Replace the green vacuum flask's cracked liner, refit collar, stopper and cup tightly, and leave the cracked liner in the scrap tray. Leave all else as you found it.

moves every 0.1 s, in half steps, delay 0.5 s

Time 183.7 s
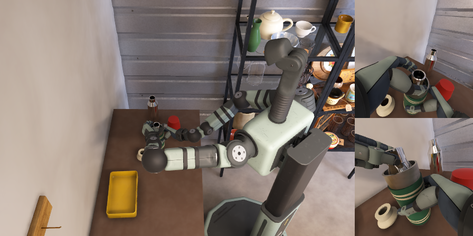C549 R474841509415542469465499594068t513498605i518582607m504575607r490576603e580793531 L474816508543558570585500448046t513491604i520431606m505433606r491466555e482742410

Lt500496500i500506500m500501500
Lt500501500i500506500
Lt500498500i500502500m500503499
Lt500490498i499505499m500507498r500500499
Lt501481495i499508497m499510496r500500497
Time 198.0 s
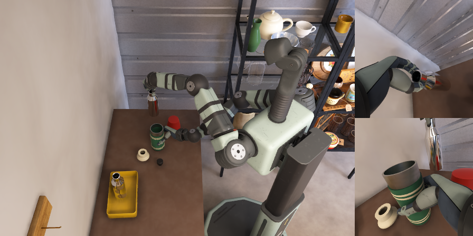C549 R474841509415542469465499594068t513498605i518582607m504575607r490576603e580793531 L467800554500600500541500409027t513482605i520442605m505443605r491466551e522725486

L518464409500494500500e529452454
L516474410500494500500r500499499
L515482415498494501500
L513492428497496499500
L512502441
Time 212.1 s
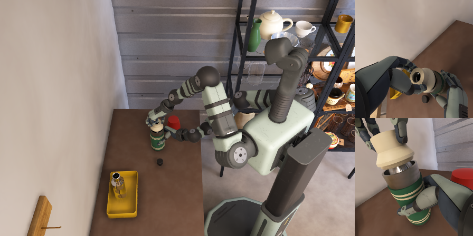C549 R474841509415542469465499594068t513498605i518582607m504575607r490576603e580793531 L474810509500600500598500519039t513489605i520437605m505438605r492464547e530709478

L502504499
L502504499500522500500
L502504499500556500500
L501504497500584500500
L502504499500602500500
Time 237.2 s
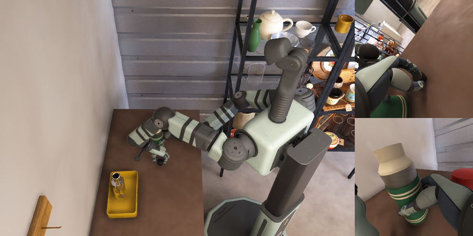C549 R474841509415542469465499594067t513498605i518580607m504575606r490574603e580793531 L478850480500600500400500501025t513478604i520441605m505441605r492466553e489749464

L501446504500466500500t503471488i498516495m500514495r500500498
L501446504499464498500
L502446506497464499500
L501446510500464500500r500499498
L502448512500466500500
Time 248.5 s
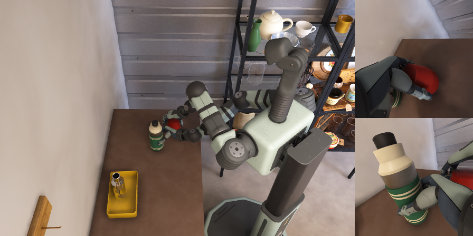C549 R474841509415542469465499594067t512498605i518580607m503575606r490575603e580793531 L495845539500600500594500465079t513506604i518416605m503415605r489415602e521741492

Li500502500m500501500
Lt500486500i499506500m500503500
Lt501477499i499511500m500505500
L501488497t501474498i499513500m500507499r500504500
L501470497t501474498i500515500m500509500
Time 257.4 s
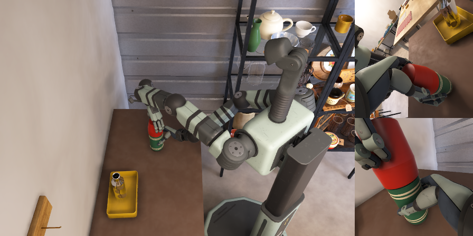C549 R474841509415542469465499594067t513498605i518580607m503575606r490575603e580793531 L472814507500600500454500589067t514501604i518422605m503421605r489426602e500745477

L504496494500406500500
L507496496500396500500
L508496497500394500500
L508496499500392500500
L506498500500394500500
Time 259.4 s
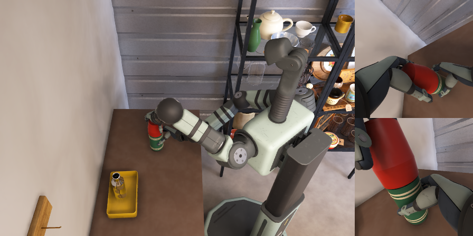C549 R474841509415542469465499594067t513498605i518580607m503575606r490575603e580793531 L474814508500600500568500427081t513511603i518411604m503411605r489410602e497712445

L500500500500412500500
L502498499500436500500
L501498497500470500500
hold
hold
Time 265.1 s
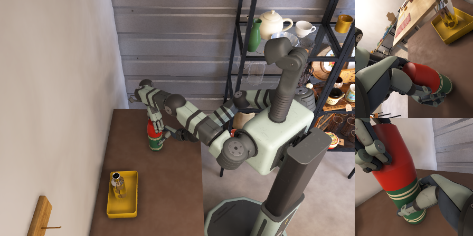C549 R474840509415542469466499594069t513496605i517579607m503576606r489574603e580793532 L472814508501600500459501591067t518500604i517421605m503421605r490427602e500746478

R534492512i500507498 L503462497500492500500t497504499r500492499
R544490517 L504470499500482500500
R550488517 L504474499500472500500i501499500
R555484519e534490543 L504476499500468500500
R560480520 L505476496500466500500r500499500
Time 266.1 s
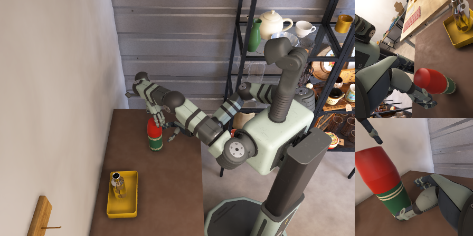C549 R489836514415542469465499594080t513490603i518589604m503589605r489590602e589788545 L472800508500600500439500579081t513510603i518411604m503411605r490410602e498736473

R522490507 L513480489500464500500
R511494502 L514482487500464500500
L516484484500464500500
L518486483500464500500
L518486483500464500500
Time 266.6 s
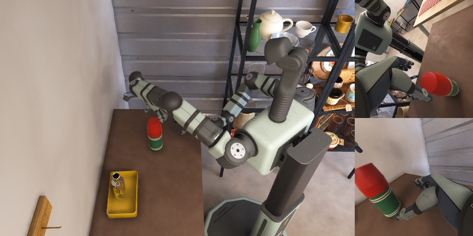C549 R502830519415542469465500594080t513490603i518589604m503589605r489590602e597781554 L474794506500600500415500553081t513510603i518411604m503411605r490410602e495730465

L516488486498464501500
L516488486500464500500
L516488486500462500500
L516488486500462500500
L516490486500466500500
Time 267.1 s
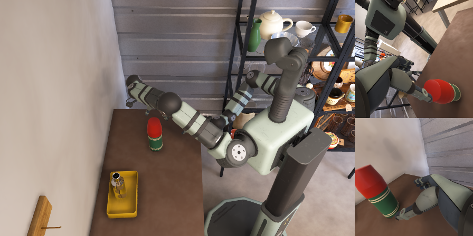C549 R503830520415542469465500594080t513490603i518589604m503589605r489590602e597780555 L477791502500600500402500520081t513510603i518411604m503410605r490410602e495721455

L514490487500468500500
L513492489500476500500
L512494492500486500500
L507496496
L504498499501498502500
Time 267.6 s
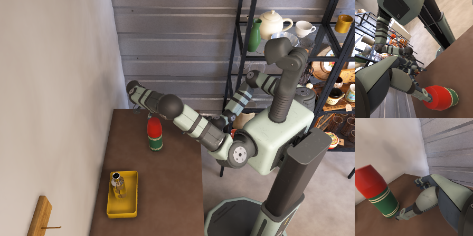C549 R503830520415542468465500594080t513490603i518589604m503589605r489590602e597780555 L481788499500600500401500485081t513510603i518411604m503410605r490410602e496713444

hold
L504498499500500500500
hold
hold
hold
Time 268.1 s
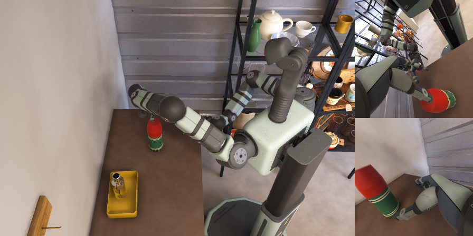C549 R503830520415542469465500594080t513490603i518589604m503589605r489590602e597780555 L482787497500600500404500472081t513510603i518411604m503410605r490410602e497710440

hold
hold
hold
hold
hold
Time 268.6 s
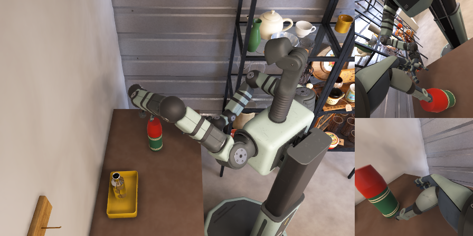C549 R503830520415542469465500594080t513490603i518589604m503589605r489590602e597780555 L482787497500600500404500472081t513510603i518411604m503410605r490410602e497710440

hold
hold
hold
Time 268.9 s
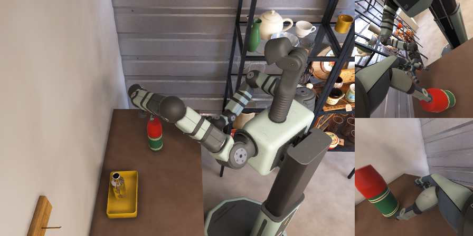C549 R503830520415542469465500594080t513490603i518589604m503589605r489590602e597780555 L482787497500600500404500472081t513510603i518411604m503410605r490410602e497710440

hold
hold
hold
hold
hold
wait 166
done
